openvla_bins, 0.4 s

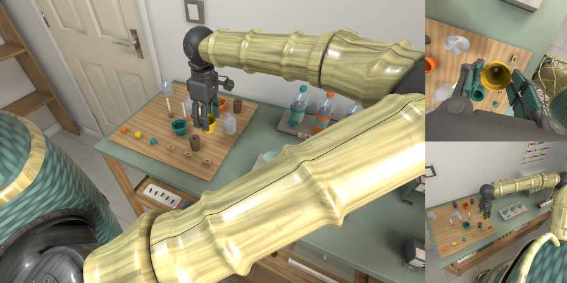R -19 -75 742, 5 71 71, -47 64 -61, 57. Camera 627, -5 -71 -70

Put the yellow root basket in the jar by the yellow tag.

195 152 103 128 128 128 119
